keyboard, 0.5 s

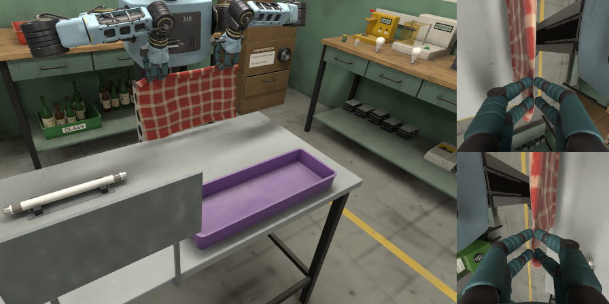R -228 400 1026, -21 92 33, 50 39 -77, 0, tips 19 -6 132, 19 9 132, -19 7 133, -19 -6 131. L 8 399 1180, -21 92 32, -50 -39 77, 0, tips 18 8 132, 19 -8 132, -19 -5 133, -19 10 132. Base. Camera 673, 4 56 83, 100 -6 0

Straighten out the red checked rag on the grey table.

R> a5 w8 i2 j1 L> a5 f1 w8 i2 j2
